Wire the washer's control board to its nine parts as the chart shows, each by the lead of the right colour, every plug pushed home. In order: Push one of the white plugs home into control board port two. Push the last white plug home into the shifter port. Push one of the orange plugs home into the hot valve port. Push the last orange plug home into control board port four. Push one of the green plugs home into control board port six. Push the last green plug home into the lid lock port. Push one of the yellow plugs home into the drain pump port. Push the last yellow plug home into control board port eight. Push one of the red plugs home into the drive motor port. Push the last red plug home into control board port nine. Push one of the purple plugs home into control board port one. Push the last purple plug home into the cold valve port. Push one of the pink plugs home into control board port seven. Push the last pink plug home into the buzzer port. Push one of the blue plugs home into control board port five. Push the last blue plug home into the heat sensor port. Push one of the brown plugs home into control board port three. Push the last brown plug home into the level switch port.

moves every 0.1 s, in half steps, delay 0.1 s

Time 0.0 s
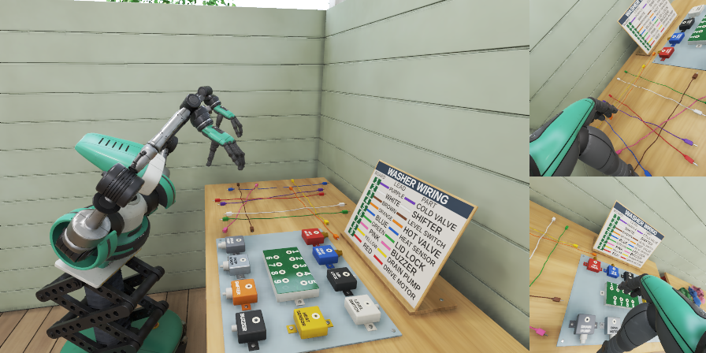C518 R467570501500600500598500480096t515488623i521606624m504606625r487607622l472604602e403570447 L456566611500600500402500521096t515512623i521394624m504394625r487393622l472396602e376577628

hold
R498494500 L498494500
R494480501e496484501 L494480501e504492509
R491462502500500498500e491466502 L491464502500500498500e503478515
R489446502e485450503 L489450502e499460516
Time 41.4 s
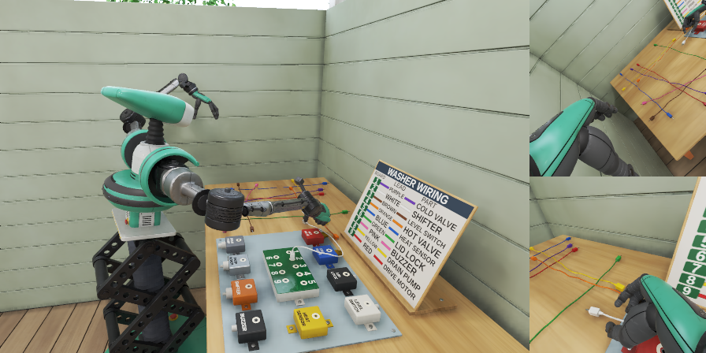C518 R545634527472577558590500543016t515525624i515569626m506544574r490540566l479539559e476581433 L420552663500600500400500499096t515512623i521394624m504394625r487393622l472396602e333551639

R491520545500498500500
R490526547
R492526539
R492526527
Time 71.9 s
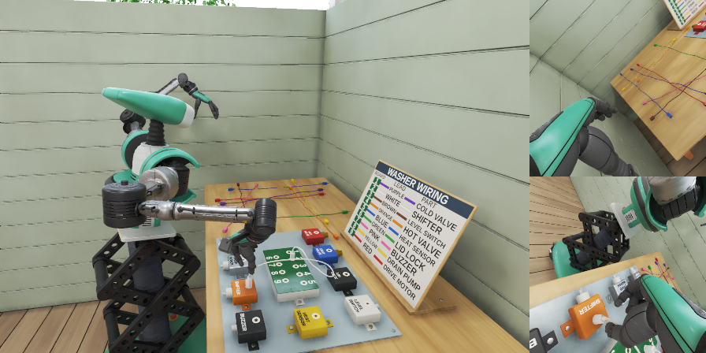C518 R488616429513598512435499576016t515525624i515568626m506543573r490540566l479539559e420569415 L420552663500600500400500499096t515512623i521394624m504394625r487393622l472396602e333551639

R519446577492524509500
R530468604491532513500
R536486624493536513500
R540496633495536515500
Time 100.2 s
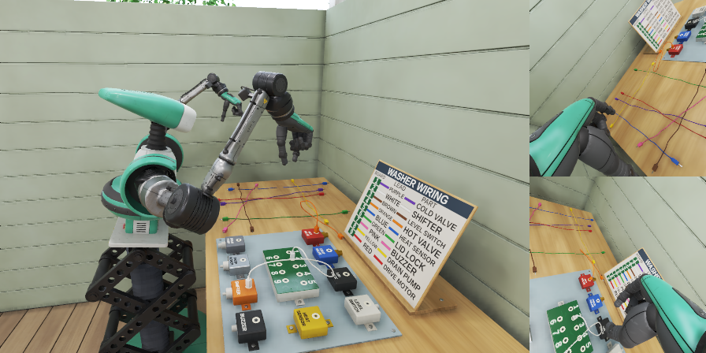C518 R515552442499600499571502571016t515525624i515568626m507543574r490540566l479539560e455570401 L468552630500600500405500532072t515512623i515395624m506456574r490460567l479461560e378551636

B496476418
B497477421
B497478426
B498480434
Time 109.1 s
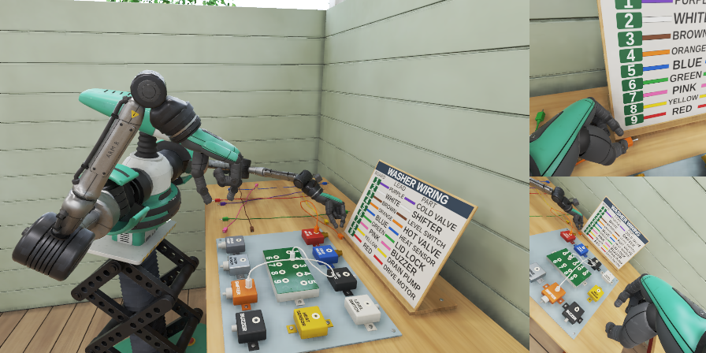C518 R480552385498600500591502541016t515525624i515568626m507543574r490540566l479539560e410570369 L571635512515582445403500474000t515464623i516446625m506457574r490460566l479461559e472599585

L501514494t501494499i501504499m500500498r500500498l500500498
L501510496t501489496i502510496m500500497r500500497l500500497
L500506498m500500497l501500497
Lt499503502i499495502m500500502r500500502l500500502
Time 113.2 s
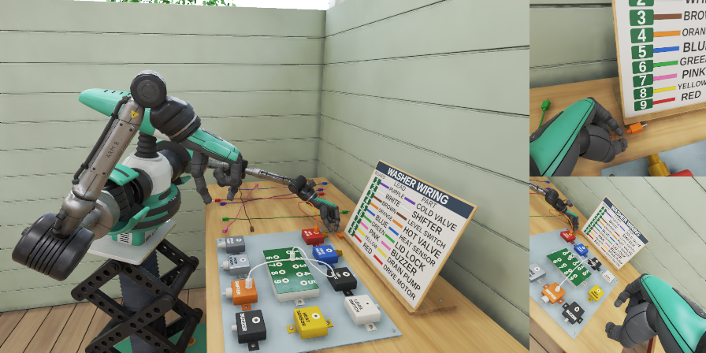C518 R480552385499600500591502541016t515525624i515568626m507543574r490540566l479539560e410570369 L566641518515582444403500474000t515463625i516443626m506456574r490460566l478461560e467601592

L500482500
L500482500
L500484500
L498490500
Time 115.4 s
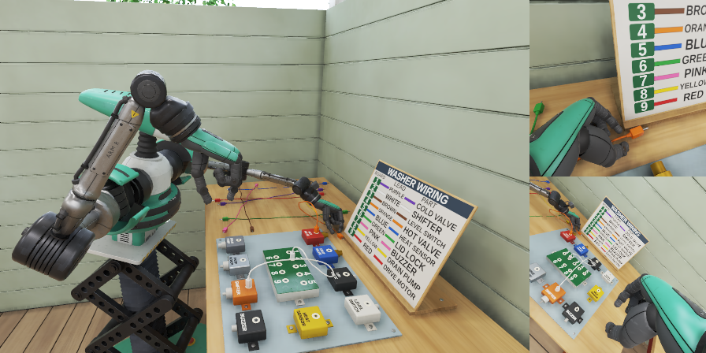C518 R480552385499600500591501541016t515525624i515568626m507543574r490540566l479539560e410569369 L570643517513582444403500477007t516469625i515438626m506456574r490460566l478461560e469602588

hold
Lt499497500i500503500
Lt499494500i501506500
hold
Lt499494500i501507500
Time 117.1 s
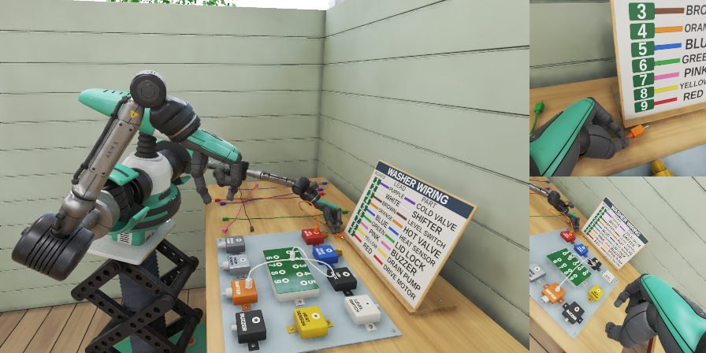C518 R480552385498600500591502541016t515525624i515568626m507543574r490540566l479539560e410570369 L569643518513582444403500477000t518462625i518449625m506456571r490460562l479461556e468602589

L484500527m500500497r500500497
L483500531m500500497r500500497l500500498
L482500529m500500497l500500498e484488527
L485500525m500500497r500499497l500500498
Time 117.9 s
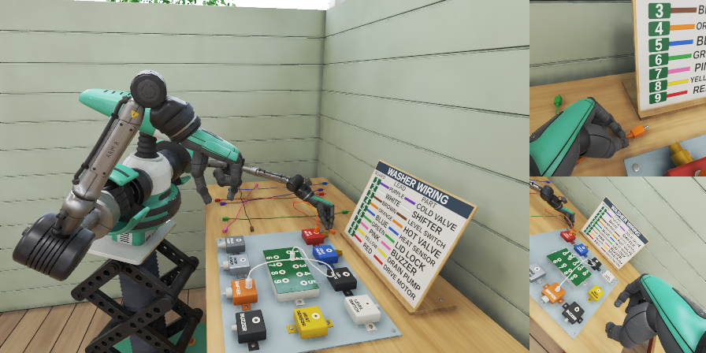C518 R480552385499600500591501541016t515525624i515568626m507543574r490540566l479539560e410570369 L565643526514582444403500477000t517462626i517448626m506456564r490459557l479459552e463600597

Lt499485495i502512496r499499499
Lt499483494i502513495r499499499
Lt499486495i502511496m500500501r499499500l500500501
L500500500t498497498i499500499m500501505r500501502l501501503
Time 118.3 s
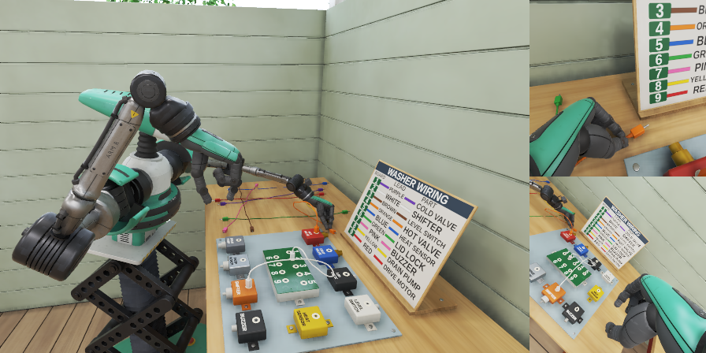C518 R480552385499600500591501541016t515525624i515568626m507543574r490540566l479539560e410570369 L564643526513582444403500477000t517461625i517448626m506455563r490458556l478458551e463600597

L502500500t498509499i499487500m500500506r500501505l501502507
L502498500t498514499i498483500m500502508r500502508l500502505
Lt498515499i499484499m500502505r500501507l500501503
L500496500t498513500i499491500m500501504l500500502
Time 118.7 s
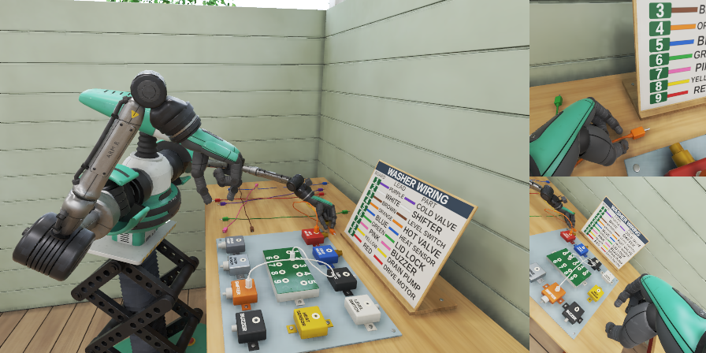C518 R480552385498600500591502541016t515525624i515568626m507543574r490540566l479539560e410570369 L565643526513582444403500477011t515472624i515434625m506457571r490460564l478461557e463600597

L500496500t500505500i500497500m500500502
Lt500500501i500501500r500500501
L498496498m500499502l500500501
L500496498500498500500t500498500
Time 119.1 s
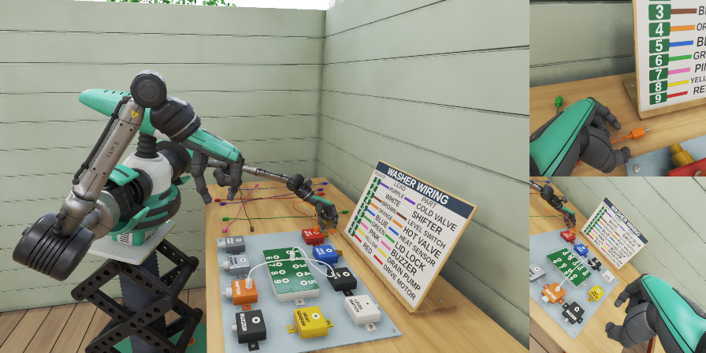C518 R480552385498600500591502541016t515525624i515568626m507543574r490540566l479539560e410570369 L565642526513582444403500477017t515476625i515431625m506457573r490460566l478460558e463600597

L501498496500496500500l501500501
L502500492500496500500
L501500486500494500500
L500500482502490500500
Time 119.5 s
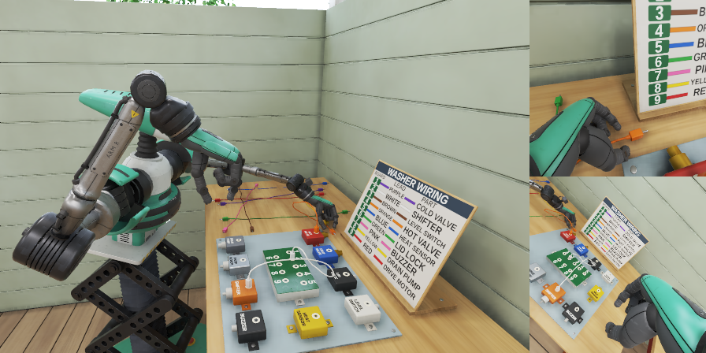C518 R480552385498600500591502541016t515525624i515568626m507543574r490540566l479539560e410570369 L565642525515582445403500474016t515475624i515432625m507456575r490460566l479461559e464600596

L501502478502488500500
L501502476500486500500
L502504478500488500500
L501506484500492500500
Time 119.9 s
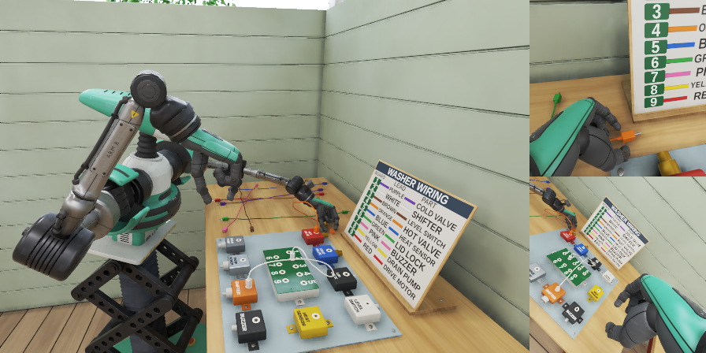C518 R480552385498600500591502541016t515525624i515568626m507543574r490540566l479539560e410570369 L565643520520582446406500465016t515475624i515432625m507456575r490460566l479461559e466602592

hold
L500504498500498500500
L500504498
hold
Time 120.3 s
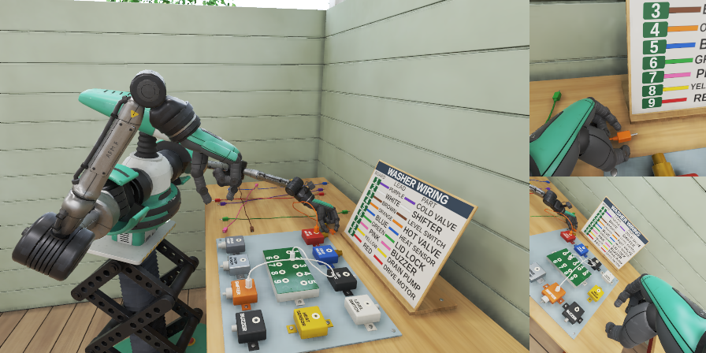C518 R480552385499600500591501541016t515525624i515568626m507543574r490540566l479539560e410570369 L566643520521582447407500463015t515474624i515432625m507456575r490460566l479461559e467602592

hold
L500504498500506500500t500496500i500504500
L501504496502512500500
L501502496502512500500
L500502498500508500500t499496500i500504500
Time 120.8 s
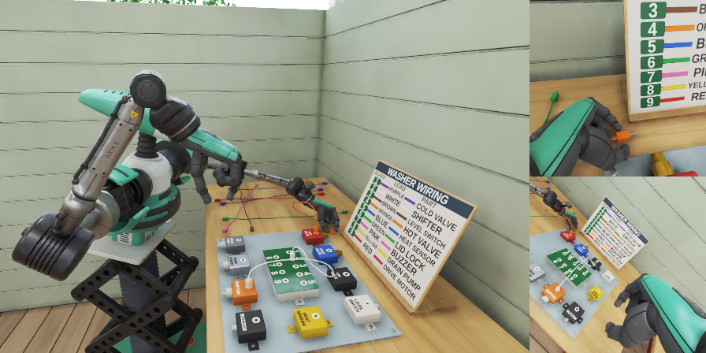C518 R480552385499600500591501541016t515525624i515568626m507543574r490540566l479539560e410570369 L566643519518582446405500468011t516472624i515435625m507456575r490460566l479461559e467602592

Lt499496500i500504500
L500502502500502500500
Lt499496500i500504500
Lt499496500i500504500
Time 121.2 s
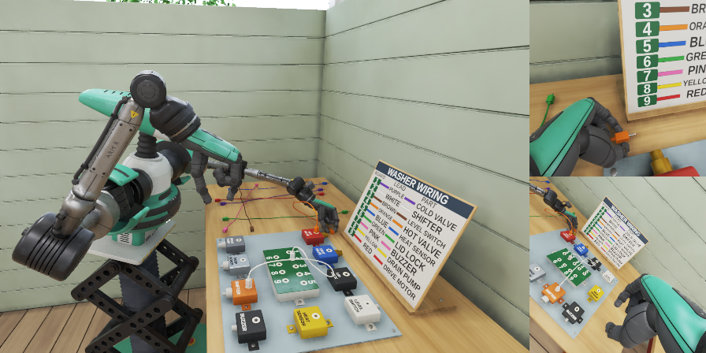C518 R480552385499600500591501541016t515525624i515568626m507543574r490540566l479539560e410570369 L565643519516582446404500471006t516469624i516438625m507456575r490460566l479461559e467602592

Lt499496500i501504500
L500502500t499495500
Lt499495499i501504499m500500499
L500498500t499489496i501510496m500500497r500500498l500500498
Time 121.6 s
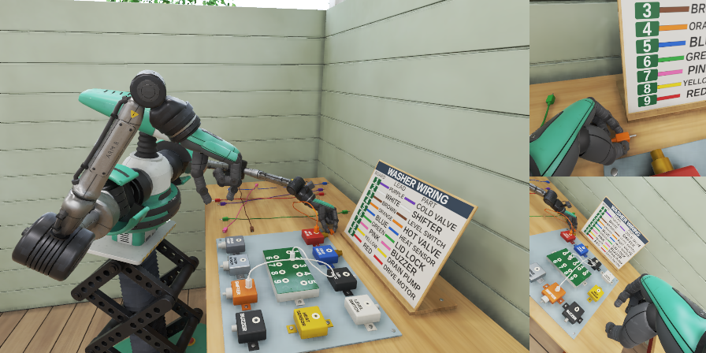C518 R480552385499600500591501541016t515525624i515568626m507543574r490540566l479539560e410570369 L565643519516582446404500471003t516467625i516440626m506456575r490460566l479461559e467602592

L502492500504500501500t500483493i502516493r500500497
L501474494510504502500t500486495i502514495m500500497l501500497
L495452483513508505500t500492497i501508497m500500497r500500497
L486430467519516506500t501494498i501506498m500500497r500500497l501499498
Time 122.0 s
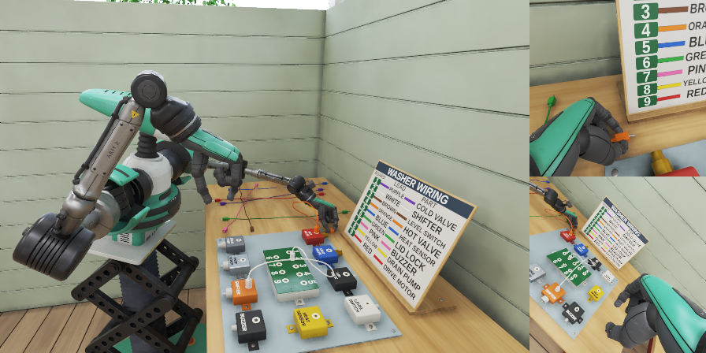C518 R480552385498600500591502541016t515525624i515568626m507543574r490540566l479539560e410570369 L566640518515585449404500472001t516465624i516442625m507456571r490460563l479460557e468600591

L478414447527526506500m500500497l500500498e533452468
L470404428534534505500t501491498i501508498m500500497r500500497l500500498e540444455
L466402417536538505500t501489497i502510497m500500497l500500498e543442441
L461406412538540504500t501487496i502511496m500500497r500499497l500499498e543444431
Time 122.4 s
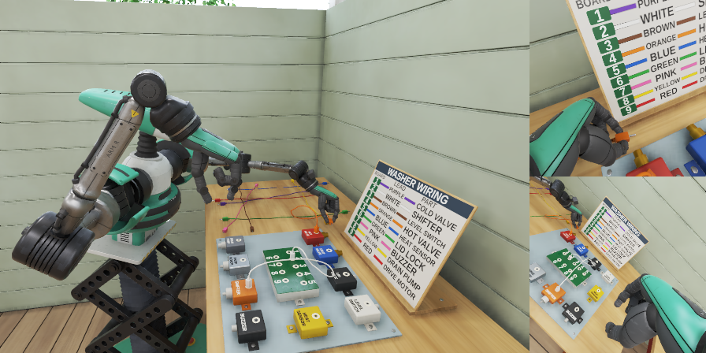C518 R480552385499600500591501541016t515525624i515568626m507543574r490540566l479539560e410569369 L560623508504594465400500490002t516466624i516441625m507456568r490460560l479460554e476590582

L460408408539540500500t501489497i502510497m500500497l500499498e538442424
L454420405538540495500t501493498i501506498m500500497r500499498l500499498e533444421
L450438398536540495500m500499498r500499498e526450415
L447464391536540493500e518458412
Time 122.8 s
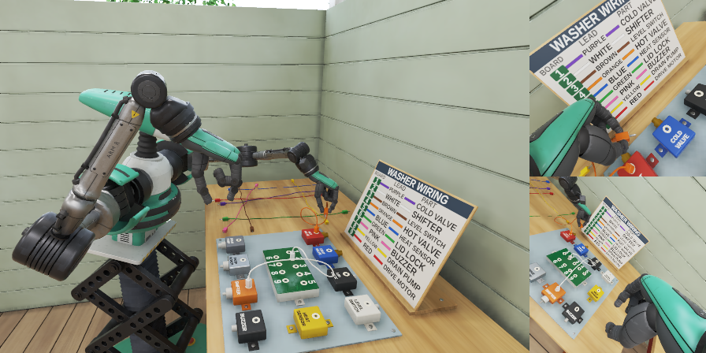C518 R480552385498600500591502541016t515525624i515568626m507543574r490540566l479539560e410570369 L551607490498600491402500519002t516466624i516441625m507456564r490459558l478459552e482579567

L443484382535540489500r500498499
L439498379536540485500
L437506379534540483500
L440516386532540482500e494484409
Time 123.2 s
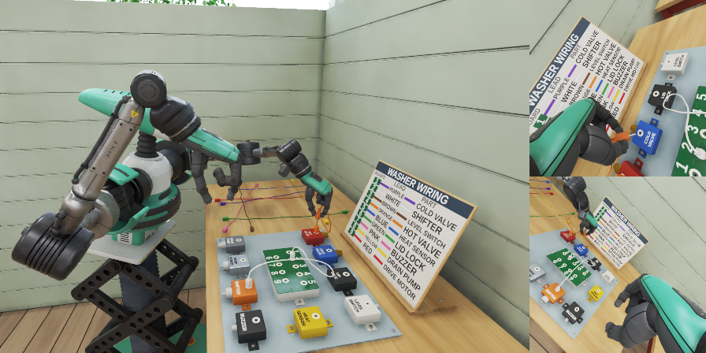C518 R480552385498600500591502541016t515525624i515568626m507543574r490540566l479539560e410569369 L540604467507599516411499545003t516466624i516441625m507455563r490458556l478459551e484573547

L444536395531540480500e490492418
L453556413527538479500t501492497i501509497
L463578433522534480500t501490497i501511497
L474584456516528483500t501488496i501512496m500500499
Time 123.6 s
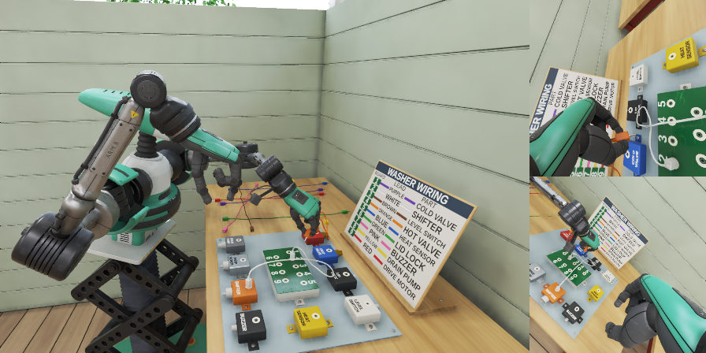C518 R480552385498600500591502541016t515525624i515568626m507543574r490540566l479539560e410569369 L530612448527591531426499567003t517466624i516441625m507455563r490457556l478459551e482574533

L482578476511518488500t500490497i501510497
L490558490506510493500t500492498i501508497r499499499l500499500
L496538497t500494498i501506498
L500518500m500500501
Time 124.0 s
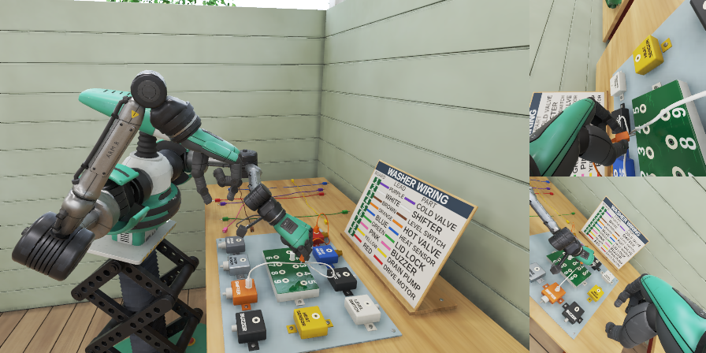C518 R480552385498600500591502541016t515525624i515568626m507543574r490540566l479539560e410569369 L527626443537586534434499575003t517466624i516442625m507455563r490457556l478458551e482580531

Lt500493498
Lr500501501l501501500
hold
hold
L500492500e500488500
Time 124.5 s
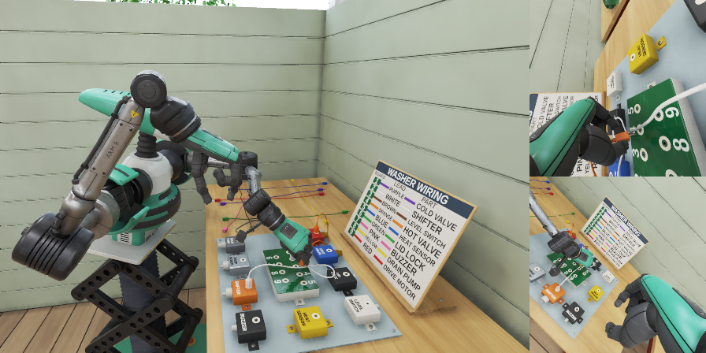C518 R480552385499600500591502541016t515525624i515568626m507543574r490540566l479539560e410569369 L527627443537587533434499575003t517466624i516441625m507455563r490458557l478459551e482580531

L500484502
L499476506
L498474510
L497478514
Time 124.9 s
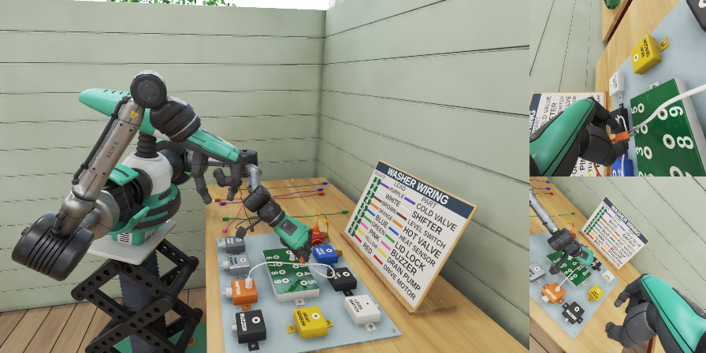C518 R480552385498600500591502541016t515525624i515568626m507543574r490540566l479539560e410569369 L527624444537587533434499575003t517466624i516441625m507455563r490458557l478459551e482578532

L494486517
L496496520
L497504516
L498514512
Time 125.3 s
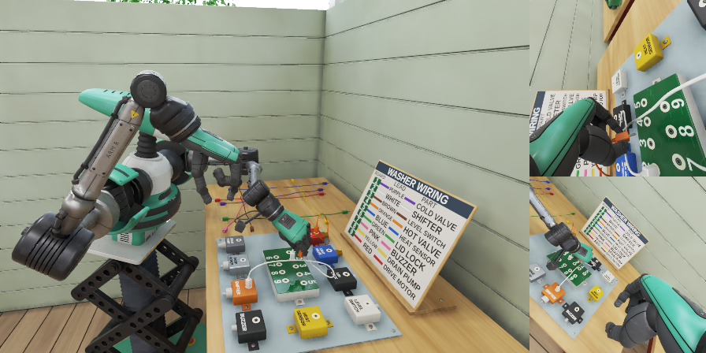C518 R480552385499600500591502541016t515525624i515568626m507543574r490540566l479539560e410569369 L526622448538587533434500575003t517466624i516441625m507455563r490458557l478459551e483577535

L499522506
L500524500
L501520496
L500514490
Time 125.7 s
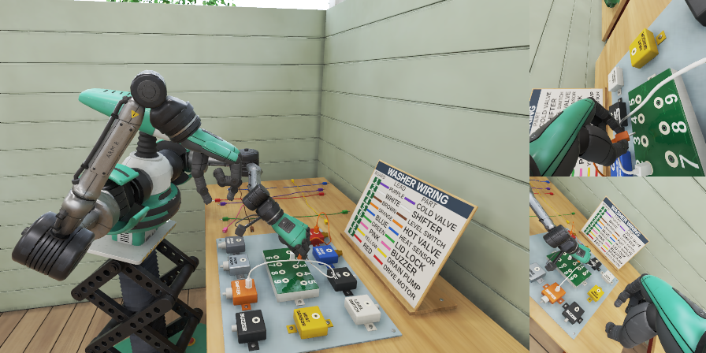C518 R480552385498600500591502541016t515525624i515568626m507543574r490540566l479539560e410569369 L526627448537587533434499575002t516466624i516441625m507455563r490458557l478459551e483579536

L501508486
L504504482
L504500482
L502500482
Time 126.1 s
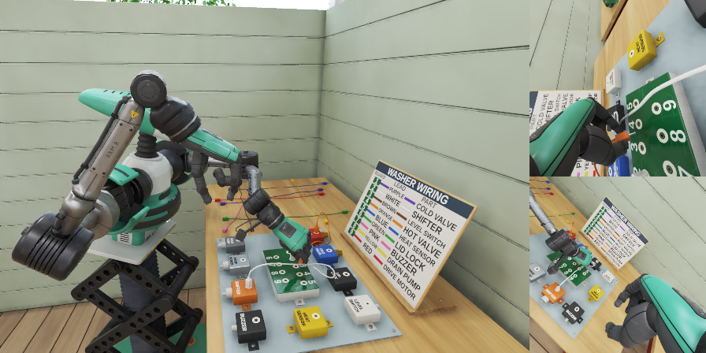C518 R480552385498600500591502541016t515525624i515568626m507543574r490540566l479539560e410569369 L527628445537587533434499575003t516466624i516441625m507455563r490458557l478459551e483580532

L501498484
L500498488
hold
hold
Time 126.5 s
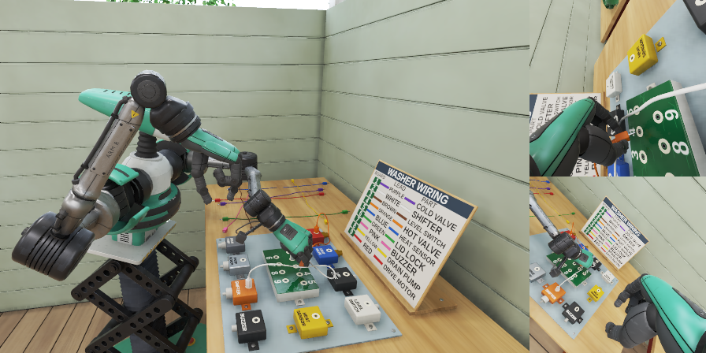C518 R480552385498600500591502541016t515525624i515568626m507543574r490540566l479539560e410569369 L527628442537587533434499575003t516466624i516441625m507455563r490458557l478459551e482580530

hold
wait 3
L500500502
hold
hold
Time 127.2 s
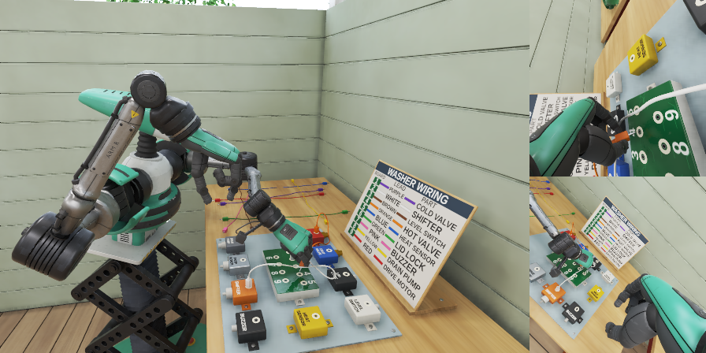C518 R480552385498600500591502541016t515525624i515568626m507543574r490540566l479539560e410569369 L527628442537587533434499575003t516466624i516441625m507455563r490458557l478459551e482580530

hold
hold
hold
hold
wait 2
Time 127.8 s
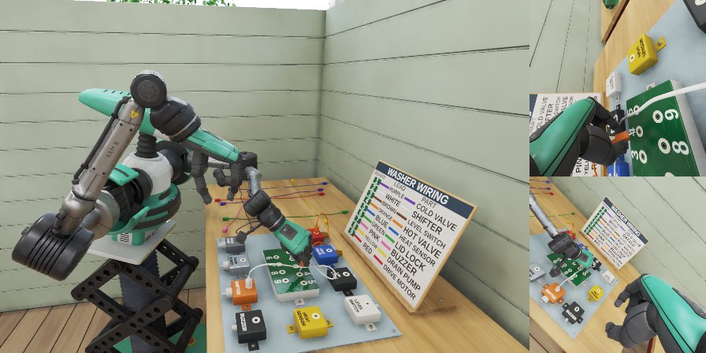C518 R480552385498600500591502541016t515525624i515568626m507543574r490540566l479539560e410569369 L527628443537587533434499575003t516466624i516441625m507455563r490458557l478459551e482580530

hold
hold
hold
hold
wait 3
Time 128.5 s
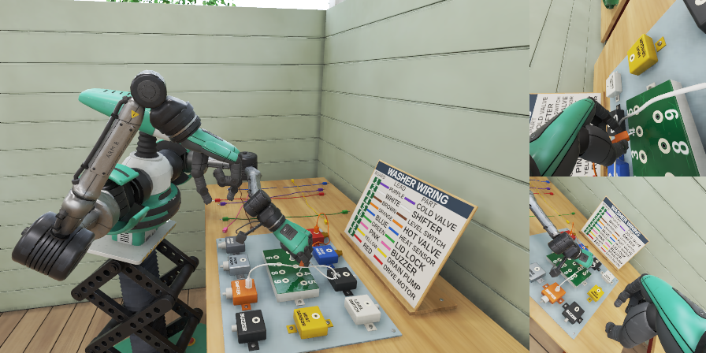C518 R480552385498600500591502541016t515525624i515568626m507543574r490540566l479539560e410569369 L527628442537587533434499575003t516466624i516441625m507455563r490458557l478459551e482580530

hold
hold
hold
hold
hold
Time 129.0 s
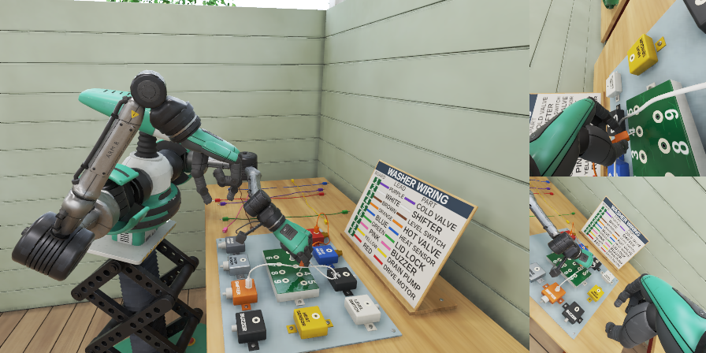C518 R480552385498600500591502541016t515525624i515568626m507543574r490540566l479539560e410569369 L527628442537587533434499575003t516466624i516441625m507455563r490458557l478459551e482580530

hold
hold
hold
hold
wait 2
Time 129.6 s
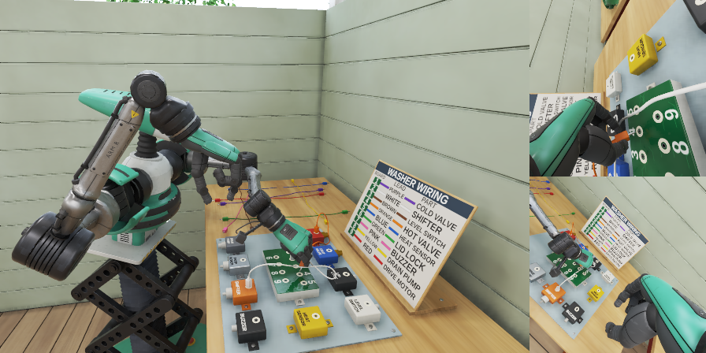C518 R480552385498600500591502541016t515525624i515568626m507543574r490540566l479539560e410569369 L527628442537587533434499575003t516466624i516441625m507455563r490458557l478459551e482580530

hold
hold
hold
hold
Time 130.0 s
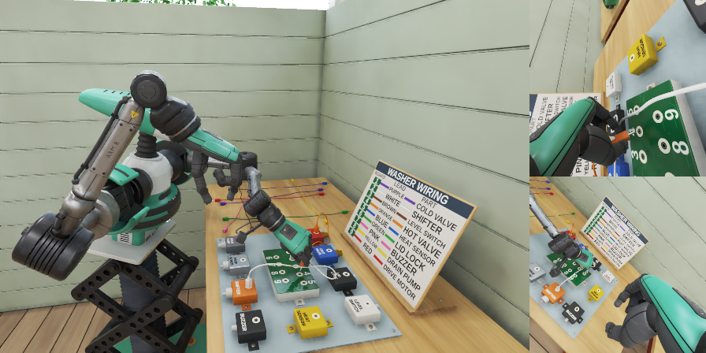C518 R480552385498600500591502541016t515525624i515568626m507543574r490540566l479539560e410569369 L527628442537587533434499575003t516466624i516441625m507455563r490458557l478459551e482580530

hold
hold
hold
hold
hold
